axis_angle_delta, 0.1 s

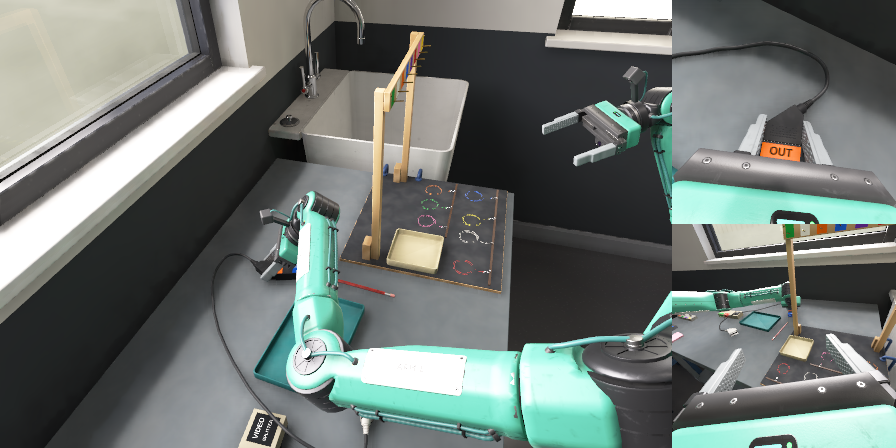R 556 -87 1080, 18 94 -28, 98 -18 5, 110. L 724 531 800, 21 59 -78, 94 -35 -2, 46. Camera -38 613 1549, 73 -25 -64, -35 -94 -4

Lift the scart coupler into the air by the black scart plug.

right position: -0.1 2.3 -0.7; rotation: -0.55 -0.78 -0.30 1.6
left position: -0.4 -0.2 1.5; rotation: -0.83 -0.56 0.00 1.0; gripper: 3.6
